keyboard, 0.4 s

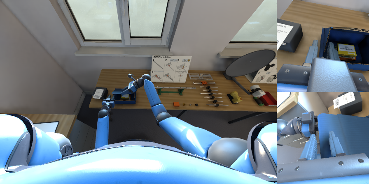R -128 645 424, -83 52 -19, 1 35 94, 32. L -245 735 433, 2 41 91, 100 3 -4, 26. Base. Camera 874, 0 83 55, 100 0 0

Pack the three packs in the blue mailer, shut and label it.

R> x1 L> a35 r33 w30 k13 e3 l2
